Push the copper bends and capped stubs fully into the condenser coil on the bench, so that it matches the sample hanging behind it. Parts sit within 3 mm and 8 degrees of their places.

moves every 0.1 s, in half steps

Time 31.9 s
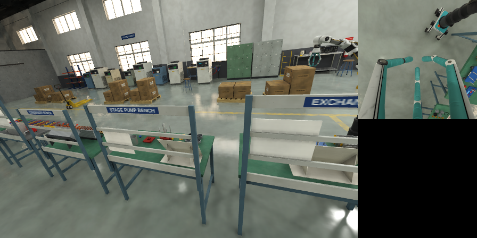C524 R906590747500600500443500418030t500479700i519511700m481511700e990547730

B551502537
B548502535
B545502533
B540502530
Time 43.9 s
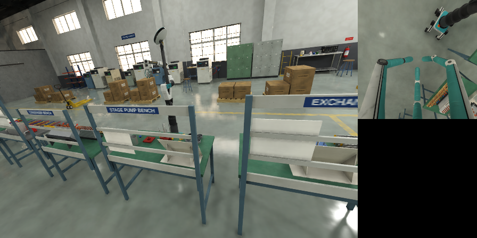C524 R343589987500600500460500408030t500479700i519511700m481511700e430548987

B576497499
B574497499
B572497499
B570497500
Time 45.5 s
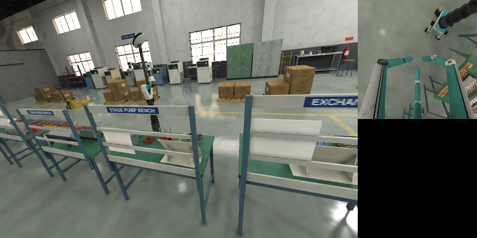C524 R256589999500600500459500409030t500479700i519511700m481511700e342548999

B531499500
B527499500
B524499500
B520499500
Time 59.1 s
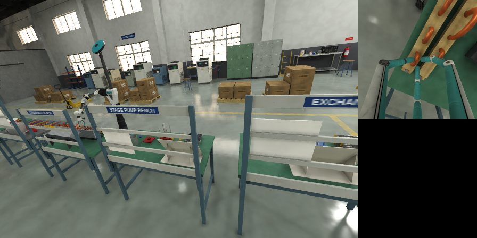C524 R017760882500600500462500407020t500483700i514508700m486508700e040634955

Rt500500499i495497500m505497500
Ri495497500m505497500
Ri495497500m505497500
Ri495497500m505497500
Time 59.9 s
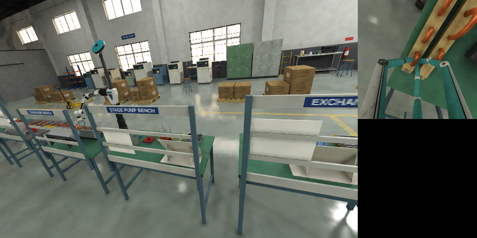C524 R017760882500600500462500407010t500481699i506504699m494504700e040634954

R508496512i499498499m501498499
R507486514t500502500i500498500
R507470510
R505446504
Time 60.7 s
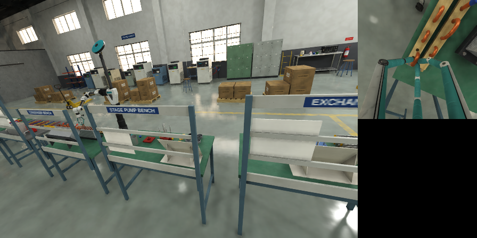C524 R017744883500600500463500407010t500481700i506504699m494504699e041627961

R512394457500474500500
R515408441501462498500
R519416428501456498500
R521420419501454498500
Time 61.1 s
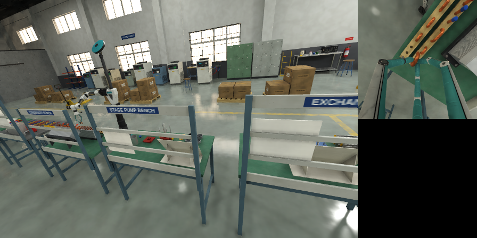C524 R020727873500600500483500401010t500481700i506504699m494504699e040626960

R521422415500452500500
R523426414500452500500
R524432412500452500500
R527442409500452500500
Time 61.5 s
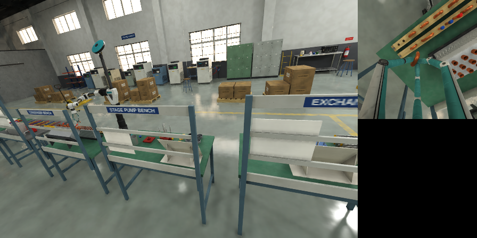C524 R023715858501600500510500401010t500481700i506504699m494504699e039629950

R531452406500454500500
R534462404499452502500
R538472401499454502500e500520408
R541482398499452502500
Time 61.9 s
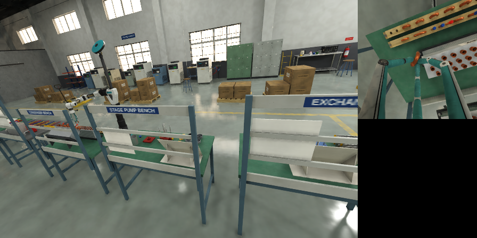C524 R028709842501600500536500407010t500481700i506504699m494504699e038633936

R542490396500454500500
R541504402500454500500
R537512412499460502500
R527522440499472502500
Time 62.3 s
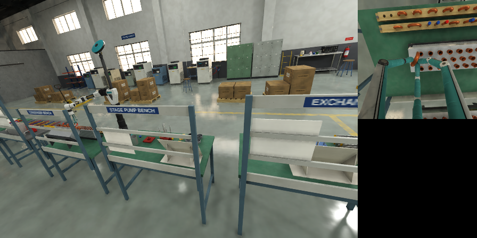C524 R035710826501600500558500419010t500481700i506504699m494504699e040637920

R517524466
R509520489
hold
R502504501
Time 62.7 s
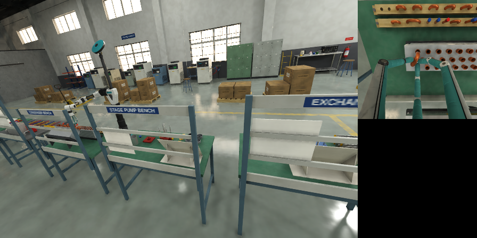C524 R036714823500600500561500421010t500481700i506504699m494504699e041639916

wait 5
R504496500
hold
hold
hold
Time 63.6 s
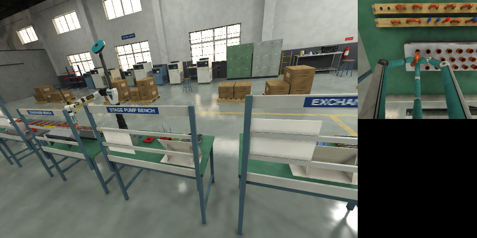C524 R036714823500600500561500421010t500481700i506504699m494504699e041639916

R503502503
R503506503
R505510504
R503512503
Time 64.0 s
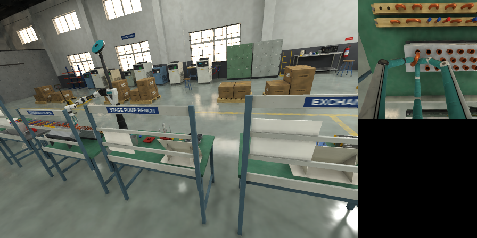C524 R036715824500600500561500421010t500481700i506504699m494504699e041640916

R503512503
R504512502
R504512502
R504512500
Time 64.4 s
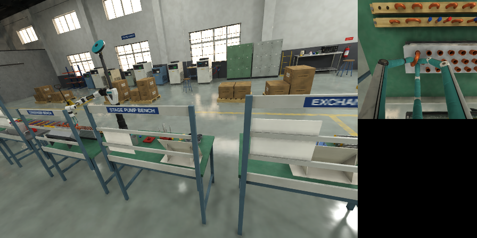C524 R036718824500600500561500421010t500481700i506504699m494504699e041641916

R502510501
R502506501
hold
hold
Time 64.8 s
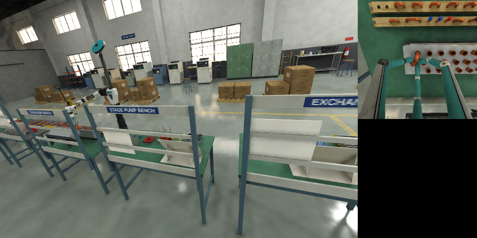C524 R036720824500600500561500421009t500481700i506504699m494504699e042641916

R504498502
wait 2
Rt500501500i500499500m500499500
Rt500501500i501500500m500501500
Rt500499500i501501500m499501500
Rt500498500i502501500m498501500
Rt500497500i503501500m497501500
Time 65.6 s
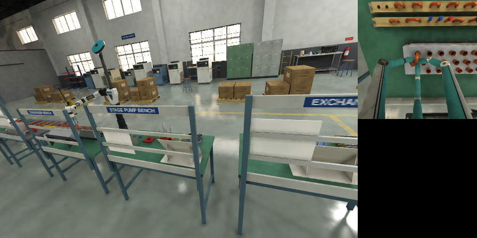C524 R036720824500600500561500421012t500480700i507505699m493505699e042641916

Rt500497500i504502500m497502500
Ri508505500m492504500
Rt500500499i507504500
Rt500502499m494503500
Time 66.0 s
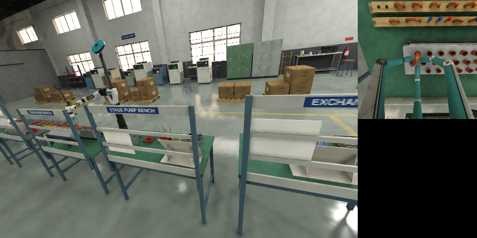C524 R036720824500600500561500421025t500477700i515509699m486508699e042641916

Rt500504500
R504488502
R504476502
R500460511500504500500t500494500i506503500m495503500
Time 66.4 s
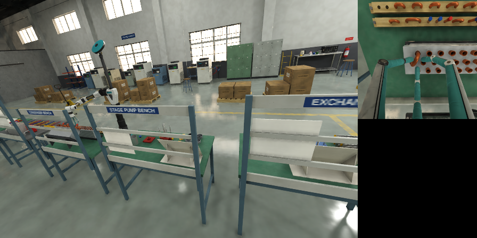C524 R036719824500600500561500421025t500481700i516509699m483510699e042641916

R493452525500514500500
R483456547500526500500i505503500
R473472571500538500500
R467488584500546500500
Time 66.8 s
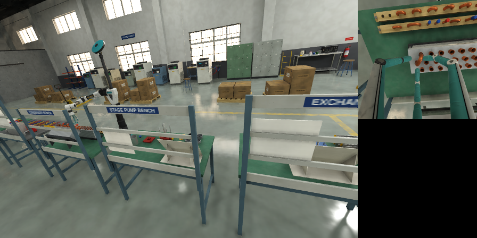C524 R033712830500600500552500414038t500475700i522513699m478513699e040638922

R464500591500550500500
R466508590500550500500
R469516585500550500500
R474526578500552500500
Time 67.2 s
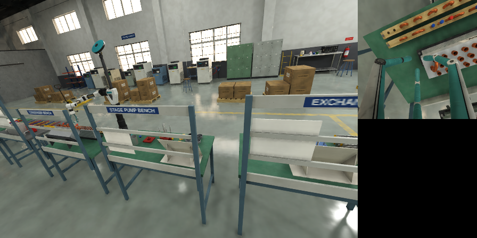C524 R027713844500600499526499403038t500474700i522513699m478513699e038635936

R479538572501552498500
R484552565501552498500
R486562560500550500500
R490572552500550500500
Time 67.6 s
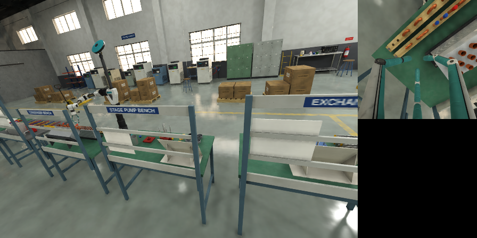C524 R023721855500600500496500400038t500474700i522513699m478513699e039633945

R494580548500550500500
R496588542500548500500e502504514
R498594534500542500500
R497600525499530502500
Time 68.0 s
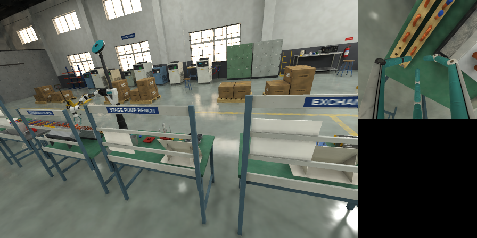C524 R022736862500600500469500405038t500474700i522513699m478513699e039634948

R500606515
R503598508
R503576503
R504548502
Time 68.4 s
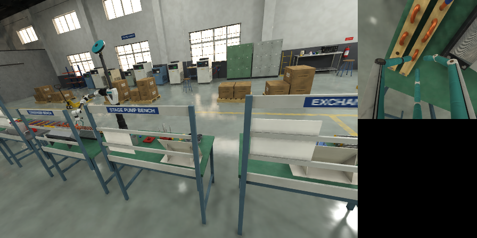C524 R022752864500600500463500407038t500474700i522513699m478513699e040639946

R502524501
R504510502500500500500
hold
hold
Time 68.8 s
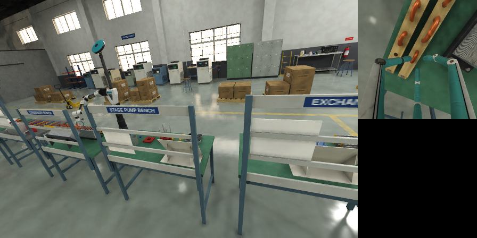C524 R022756864500600500463500407038t500474700i522513699m478513699e040641945

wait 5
R502504501
R504514502
R504518502
R504518502
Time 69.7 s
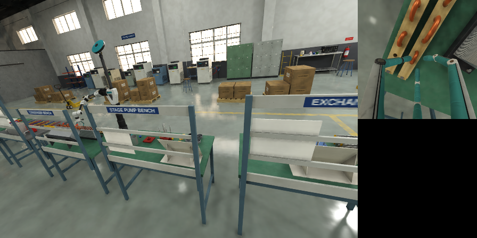C524 R022758864500600500463500407038t500474700i522513699m478513699e040642944

R502512501
hold
hold
hold
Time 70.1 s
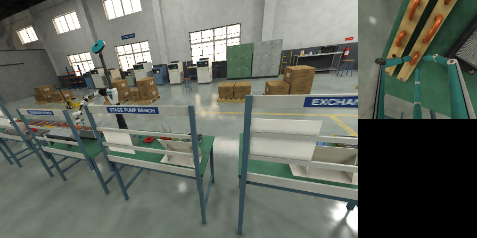C524 R022760864500600500463500407038t500474700i522513699m478513699e040643944

R504498502t500503500i498499500m502499500
Rt500505500i496498500m504498500
Rt500505500
Rt500505500i496498500m504498500
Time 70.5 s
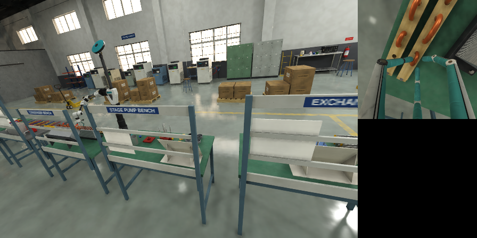C524 R022760864500600500463500407029t500480700i519511699m482511699e040643944

Rt500505500i496498500m504498500
Rt500505500i496498500m504498500
Rt500501500i496498500m504498500
Ri496497500m504498500
